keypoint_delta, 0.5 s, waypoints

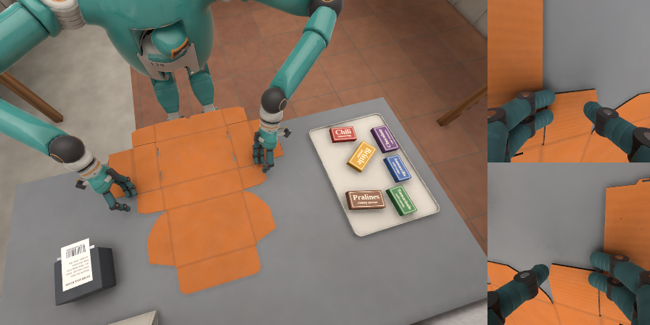R -384 722 184, 31 89 -34, -15 40 90, 40, tips 0 -29 146, 12 29 147, -12 28 147. L 55 725 310, -10 89 -45, 33 -40 -86, 29, tips 0 24 146, 12 -22 146, -12 -23 147. Base. Camera 753, -1 92 40, 100 1 0

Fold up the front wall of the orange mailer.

R494499508500498493497504508t500496500i500509501m500505500 L493502507503496491495504511t500504500i500484502m500496500 B500500500
